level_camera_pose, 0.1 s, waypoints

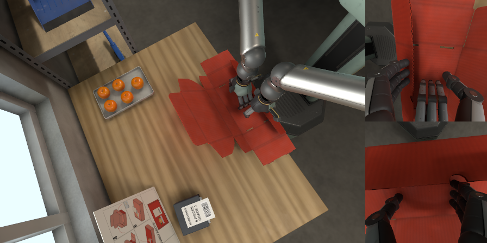R 165 917 387, 0 100 -1, 44 -1 -90, 100, tips 0 -59 145, 23 57 146, 0 58 146, -23 58 146. L 233 876 291, 0 100 0, -89 0 -45, 69, tips 0 44 144, 23 -43 147, 0 -43 147, -23 -43 147. Base. Camera 1716, -10 96 28, 99 11 0
R541729347500600499544499410100t500500500i500500500m500500500r500500500 L558719323500600500411500455069t500500500i500500500m500500500r500500500 B500500500

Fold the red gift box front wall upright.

R542731348499600501545501411099t500501500i500495501 L559717323499600500411499455072t500505500i500498500m500499500r500499500 B501500500
